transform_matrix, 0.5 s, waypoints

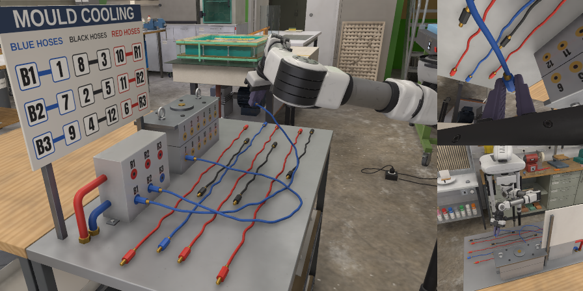R 747 -218 174, 39 -32 -87, 64 77 0, 14. Base. Camera 424 891 489, 35 -85 -38, -93 -38 -2
matrix: -0.665 0.640 0.386 0.747 0.554 0.769 -0.319 -0.218 -0.500 0.002 -0.866 0.174; gripper: 0.014
base: 0.000 0.000 0.000

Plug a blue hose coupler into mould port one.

matrix: -0.812 0.345 0.470 0.790 0.303 0.939 -0.166 -0.099 -0.498 0.007 -0.867 0.174; gripper: 0.000
